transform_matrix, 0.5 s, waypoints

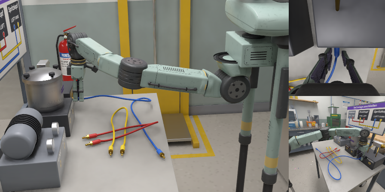R 819 -263 915, 8 0 -100, 0 -100 0, 29. Base. Camera 589 1200 1503, -4 -92 -38, -100 5 -3
matrix: 0.997 -0.001 0.080 0.819 0.000 -1.000 -0.004 -0.263 0.080 0.004 -0.997 0.915; gripper: 0.029
base: 0.000 0.000 0.000

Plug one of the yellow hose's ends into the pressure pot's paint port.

matrix: 0.959 0.272 0.082 0.788 0.271 -0.962 0.019 -0.200 0.084 0.004 -0.996 0.956
